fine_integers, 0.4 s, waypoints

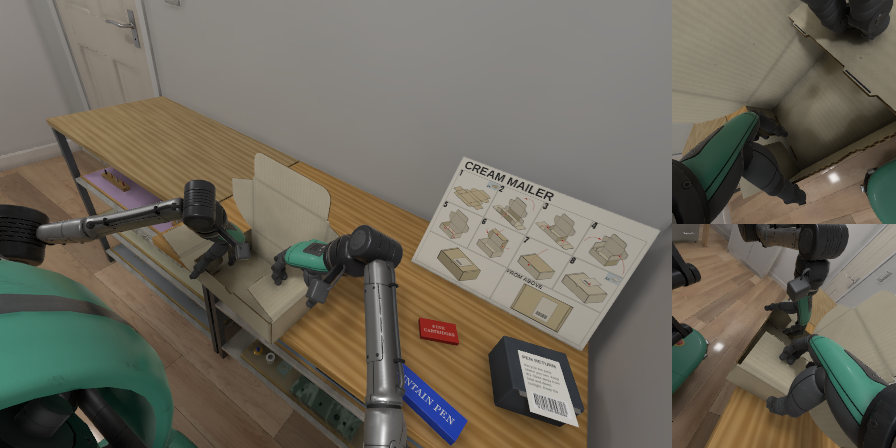R 432 -99 865, 0 11 -99, 5 99 11, 61, tips 15 9 124, 24 84 125, 6 86 125, -10 40 66, -21 39 60. L 415 103 807, -26 27 -93, -96 -2 26, 93, tips 13 12 122, 20 -86 129, 8 -106 124, -16 -101 121, -28 -99 105. Base. Camera 103 -330 1354, 70 36 -62, 55 -82 14
43248,-9901,86510,864,31339,1752,6087,1519,900,12449,2371,8423,12537,612,8551,12526,-1006,4039,6616,-2131,3902,5972,41462,10259,80675,-21598,21879,6004,9313,1318,1227,12232,2045,-8573,12890,759,-10599,12421,-1640,-10110,12108,-2815,-9905,10512,0,0,0

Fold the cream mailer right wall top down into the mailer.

43229,-8712,84533,802,30754,1704,6249,1523,974,12458,2416,8367,12532,632,8809,12578,-1043,4049,6485,-2096,3908,5983,41547,10339,80596,-21606,21825,5941,9329,1356,1195,12243,2045,-8601,12894,571,-10453,12454,-1472,-10077,12119,-2789,-9944,10543,1,40,1
